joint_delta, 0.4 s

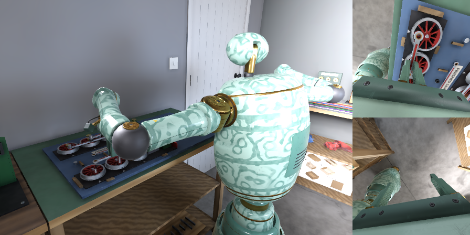R joints 106 135 -77 131 144 -130 -121, 169 -530 132, 2 -2 -100, -27 -96 1, 98. L joints 123 93 -105 115 -128 120 -109, 376 472 98, -1 -1 -100, 100 0 -1, 9. Torso joints 257. Base. Camera -324 817 508, 67 -66 -33, -70 -72 1

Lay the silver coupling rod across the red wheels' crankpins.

L493501495499503485506491 B500500500
